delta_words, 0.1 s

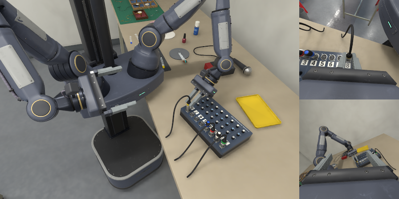R -81 394 426, 90 7 44, 37 41 -83, 110. L 175 667 607, -60 72 -35, -51 0 86, 17. Base. Camera 768, -1 73 69, 100 2 0

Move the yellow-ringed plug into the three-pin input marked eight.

R tipaway 0 L right 1 down 4 tipaway 0 close 17 B500500500
